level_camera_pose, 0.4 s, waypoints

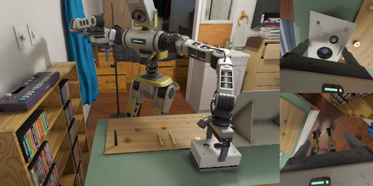R -235 242 1084, 0 100 0, -78 0 63, 110. L 300 498 581, -1 100 0, -9 0 100, 105. Base. Camera 569, 0 40 92, 100 0 0
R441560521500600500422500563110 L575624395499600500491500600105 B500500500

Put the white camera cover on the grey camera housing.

L575626395499600500490500600096
